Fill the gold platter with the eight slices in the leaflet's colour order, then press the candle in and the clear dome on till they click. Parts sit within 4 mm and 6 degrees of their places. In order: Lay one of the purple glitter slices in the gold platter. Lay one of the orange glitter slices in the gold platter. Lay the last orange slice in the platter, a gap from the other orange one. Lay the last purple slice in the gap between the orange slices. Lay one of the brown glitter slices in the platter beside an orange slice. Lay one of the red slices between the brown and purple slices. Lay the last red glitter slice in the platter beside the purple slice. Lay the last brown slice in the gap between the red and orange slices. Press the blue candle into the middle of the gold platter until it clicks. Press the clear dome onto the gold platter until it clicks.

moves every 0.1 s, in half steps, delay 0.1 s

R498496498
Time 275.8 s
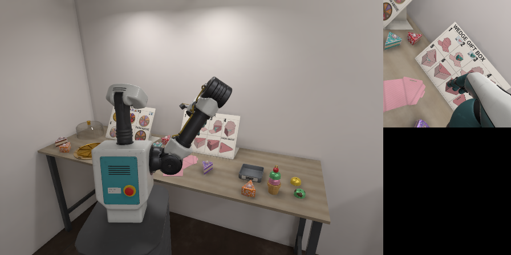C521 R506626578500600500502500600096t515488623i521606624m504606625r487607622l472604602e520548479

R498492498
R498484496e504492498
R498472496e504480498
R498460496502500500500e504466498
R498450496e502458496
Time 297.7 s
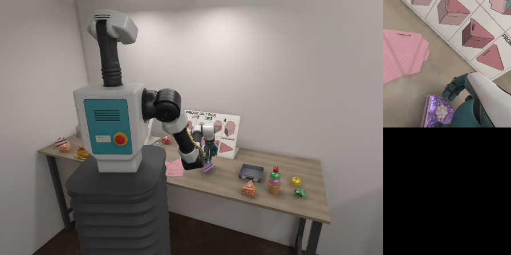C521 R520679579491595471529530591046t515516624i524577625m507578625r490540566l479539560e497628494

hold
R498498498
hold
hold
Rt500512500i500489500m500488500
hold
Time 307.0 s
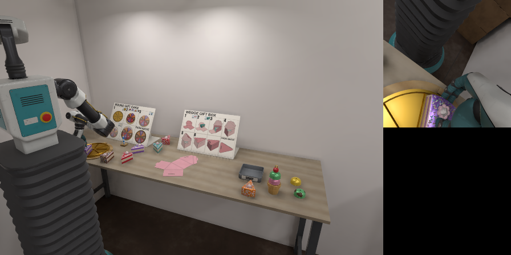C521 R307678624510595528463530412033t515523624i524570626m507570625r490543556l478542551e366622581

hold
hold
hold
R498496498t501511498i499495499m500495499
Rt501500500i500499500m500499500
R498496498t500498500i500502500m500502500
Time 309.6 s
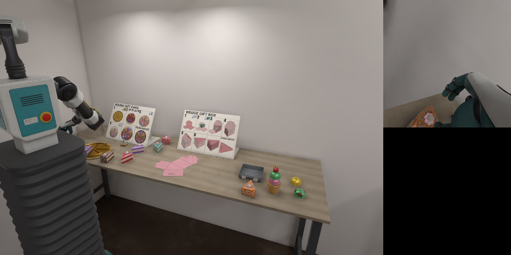C521 R266665645471595491409470472047t515516625i524578626m507578626r490540566l479539560e347616594

R502514500
R504542500
R504560498
R504558498
R502544498
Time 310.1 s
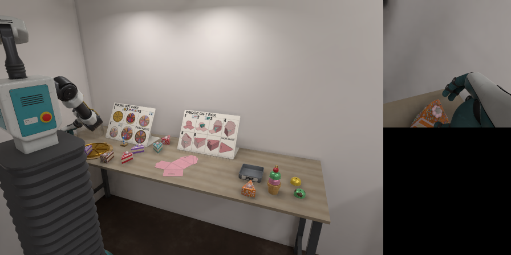C521 R267675645471595491409470472047t515516625i524578626m507578626r490540566l479539560e343617593

R502532498
R500518498
hold
R500500496
hold
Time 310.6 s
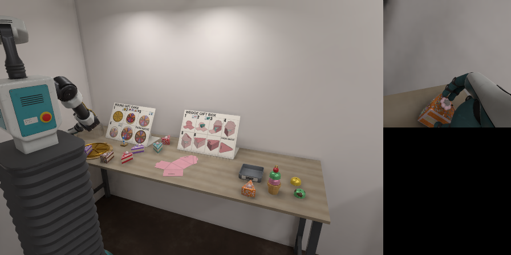C521 R267680645471595491409470472047t515516625i524578626m507578626r490540566l479539560e340618593

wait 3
R502494498
Rm499499500
hold
hold
R502498498t500506500i500493500m500494500
R504498498t500512500i500487500m501487500
Rt500512500i500487500m501488500
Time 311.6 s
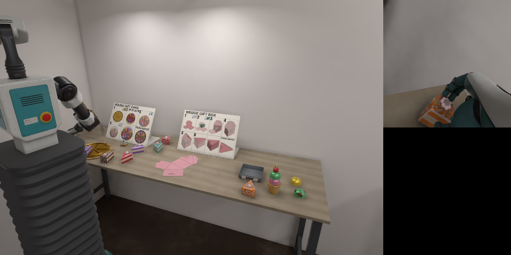C521 R267680645471595491409470472041t515519625i524574626m506575626r490540566l479539560e340618593

Rt500500499i500499499m500499499
Rt501508497i499498498m499498497r500500498l500500499
Rt502517495i498494497m499495496r500500497l501500497
Rt502519495i499491498m500492497
R500498496t502517496m500491498r500500497l501501497
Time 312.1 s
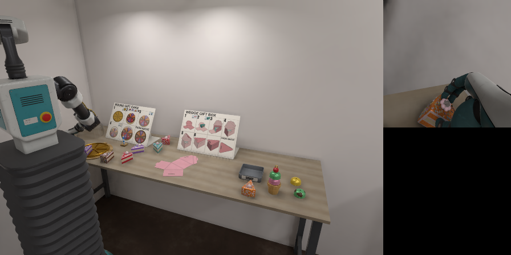C521 R268680645471595491409470472034t515523624i524571625m506572625r490540564l479539558e340618593

Rt502518496i499489498m500490498r500500497
R500494496r500500497l500500498
R500482496r500500497l500500498
R500466498500502498500
R497446506502510496500r500501497l500501498
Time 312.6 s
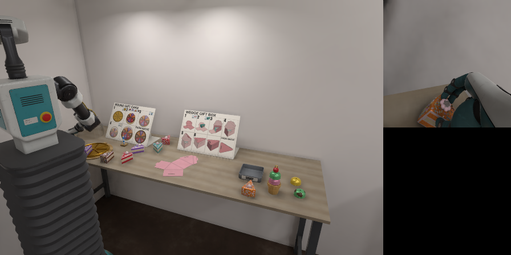C521 R268679645471595491409470472033t515523624i524570625m506571625r490540560l479540555e341618593

R496434515501520490500
R493428525503536488500
R490430533502550486500r499501499l500501498
R492438535503560488500
R496448535501564490500
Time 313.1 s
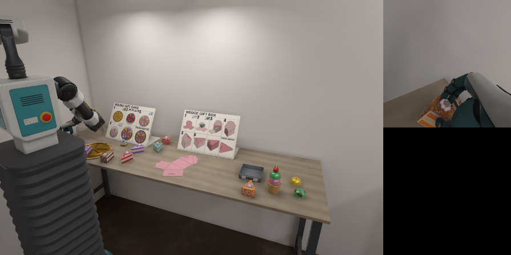C521 R267665650478598498403478493033t515523624i524570625m506571625r490541557l478541552e348618592

R504460530501566492500r500501499
R514468529501570494500
R523474523503572496500
R531480520503574496500
R538484518502574496500
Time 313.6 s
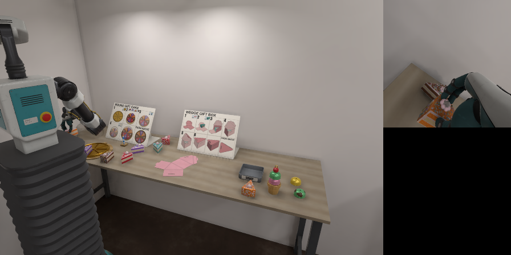C521 R269656659486599509413484546033t515523624i524570625m506571625r490542556l478542551e351622586

R546486515502576496500
R552490510502576496500
R553492506504576498500
R555494503504576498500
R557496501504576498500
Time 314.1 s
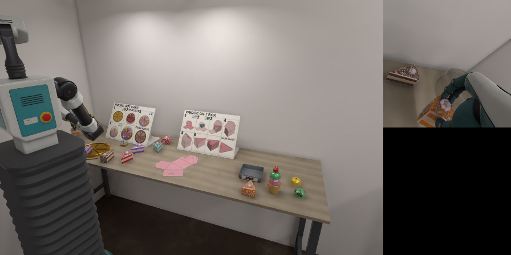C521 R280653663496599516456484588033t515523624i524570625m506571625r490542556l478542551e349627579

R558498499504578498500
R558500495506578497500
R556502493508576499500
R553506492512576499500
R553514490512574499500
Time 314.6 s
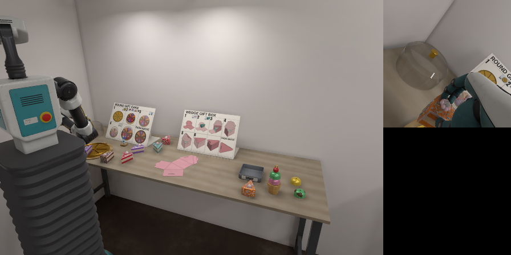C521 R296652663508598520523479595033t515523624i524570625m506571625r490542556l478542551e340631573

R549522488512572497500
R545526487510564497500
R535526488507554495500
R521518489503532496500
hold
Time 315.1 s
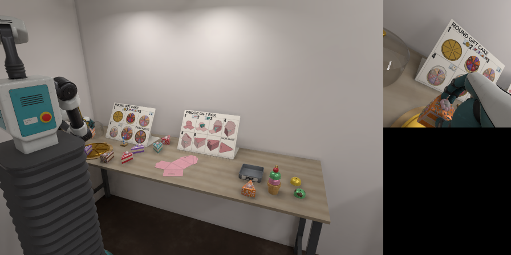C521 R307658661521596521567470568033t515523624i524570625m506571625r490542556l478542551e332630573

hold
R500498498500500500500
hold
hold
R496528502
R493558505498500498500
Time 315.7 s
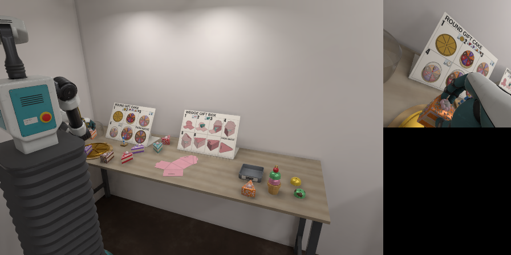C521 R307660661522595521568470566033t515523624i524570625m506571625r490542556l478542551e332630573

R494574503
R496562500
R502548496
R501534492
R501524494
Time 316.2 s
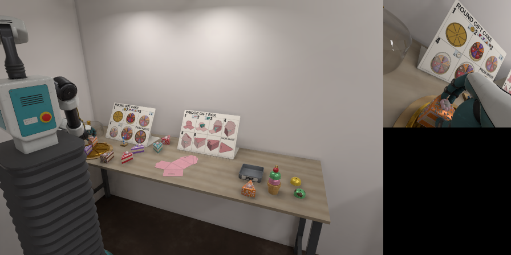C521 R306675661523595520568470567033t515523624i524570625m506571625r490542556l478542551e329630572

R502518496
R500508498
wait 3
R500498498t501510498i499495499m500496499
R500496498t500501500i500499500m500499500
Rt500498500i500502500m500502500
Rt500496500i500504500m500504500
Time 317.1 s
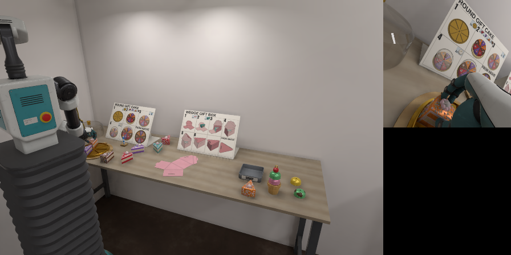C521 R306677661522595520568470567035t515522624i524571626m506572625r490542556l478542551e328630572

Rt500495500i500506500m500506500r500499502l500499501
R500490498t500495500i499505500r500497503l501497503
R500464498t500497500m500502500r500499506l501498505
R504432503500502500500t500499500r500499504
R525404523502512500500r500500503l500500502
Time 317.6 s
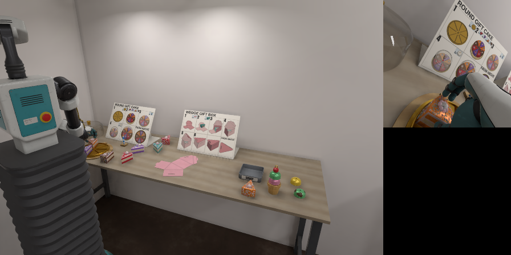C521 R306674661522595520568470567047t515516624i524578625m506578625r490540561l479539555e329630572

R549392540502522500500r500500502l500500502
R567406550502528502500r500500502
R568432544500526502500r500500502l500500502
R546460527r500500502l500500502
Rr500500502
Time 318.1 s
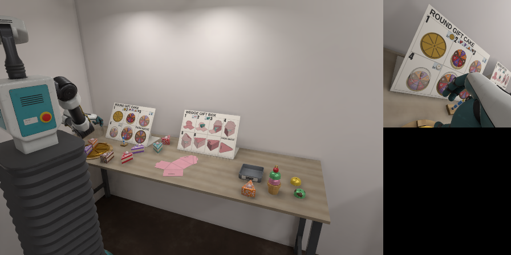C521 R320653671524596517580470553047t515516624i524578625m506577625r490540564l478539558e335624585

R502494496l501500502
R500496496
hold
R500496500500502500500 B500499498
B498497493
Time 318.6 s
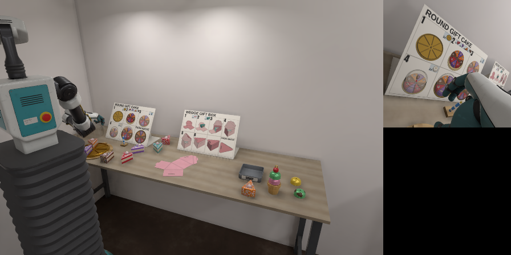C521 R320653671525595517580470553047t515516624i524578625m506577625r490540566l479539560e335624585

B496494485
B493490477
B491486468
B488482460
B487480453
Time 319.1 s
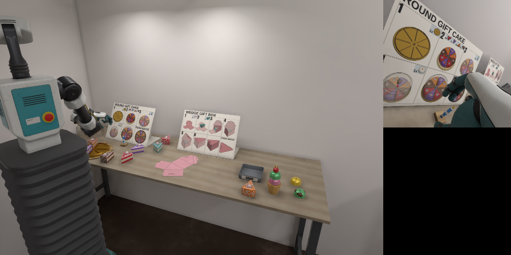C521 R342653673526595514585470544047t515516624i524578625m506577625r490540566l479539560e349624585

B485477446
B483474440
B480471433
B478470429
B477468423
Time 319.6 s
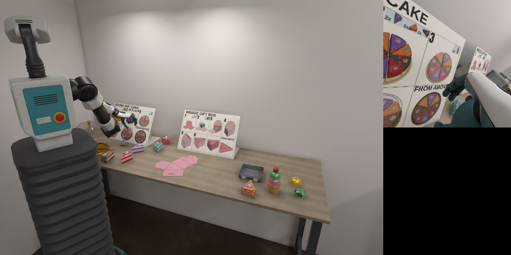C521 R388653669528595508591470527047t515516624i524578625m506577625r490540566l479539560e375624582

R499496494 B476466419
B475465416
B474464414
B473463412
B473463411
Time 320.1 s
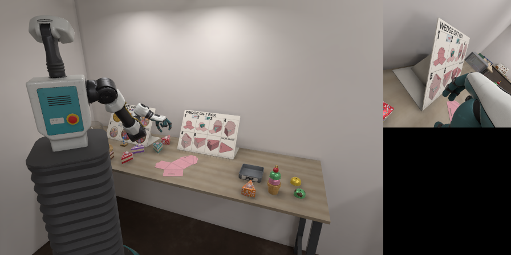C521 R455653645530596500596470499047t515516624i524578625m506577625r490540566l479539560e416624567

B473464412
B474464413
B474464414
B475465417
B476467420
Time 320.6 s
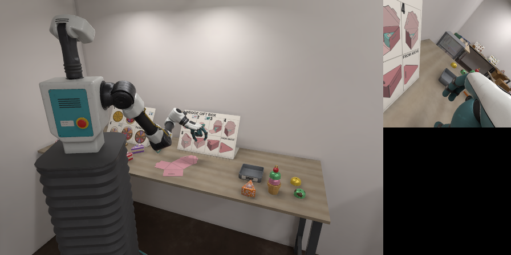C521 R520653595528596490590471468047t515516624i524578625m506577625r490540566l479539560e460624531

B477468424
B479470429
B481472433
B483475440
B485477447
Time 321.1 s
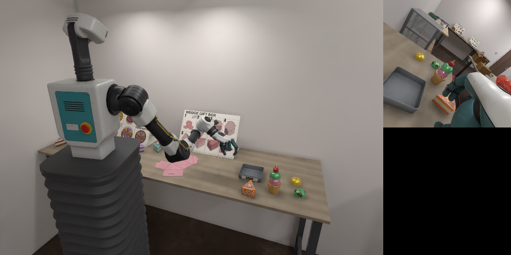C521 R553653550525596484580471448047t515516624i524578625m506577625r490540566l479539560e478624505

B487480454
B489484461
B491487470
B493490477
B496494486
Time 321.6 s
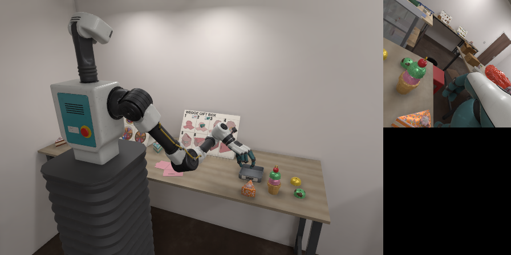C521 R568653517522596481571471436047t515516624i524578625m506577625r490540566l479539560e489624481

hold
hold
hold
R500528504 B500500500
R500560504
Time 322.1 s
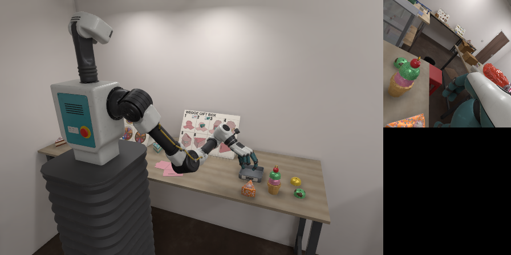C521 R569654516522595480571470436047t515516624i524578625m506577625r490540566l479539560e489624480

R500584504500502500500
R498584504
R497572504
R496558502
R498542500
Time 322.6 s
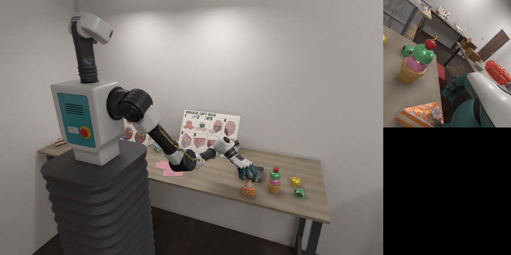C521 R569673517522595480570470435047t515516624i524578625m506577625r490540566l479539560e485624485

R498532498
R498522498
R498516498
R498508498
hold
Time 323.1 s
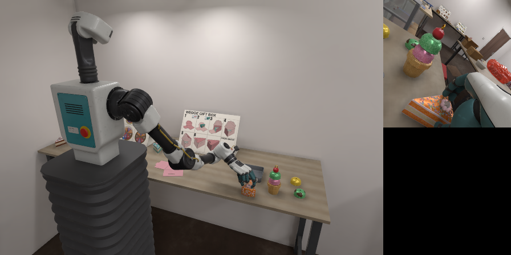C521 R569680517522595480570470435047t515516624i524578625m506577625r490540566l479539560e485624487

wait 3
R496494500
R496496498498500498500
hold
R496498497
hold
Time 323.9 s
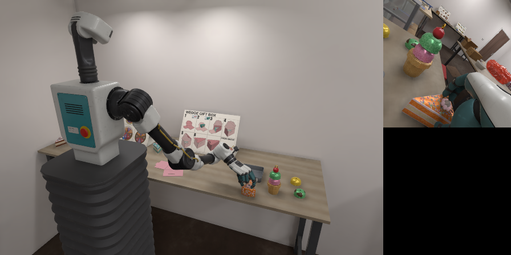C521 R569680517523595479570469435047t515516624i524578625m506577625r490540566l479539560e484624487

hold
hold
R498498500t500506500i500494500m500494500
R498498502t500512500i500488500m500488500
Ri500488500m500488500
R496500502t500503501i500499500m500499500
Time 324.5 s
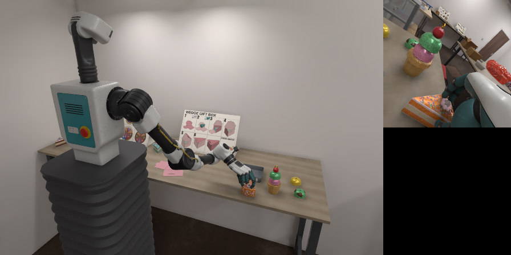C521 R569680517523595479570469435035t515521625i524571626m506572626r490540566l479539560e485624487

Rt501507498i499498498m500498498r500500499l500500499
Rt502515496i499494498m500494497r500500497l500500497
Rt502519494i499489497m500490496
Rm500489497r500500497l501500497
R496498500i499488498m500488497r500500497l501501497
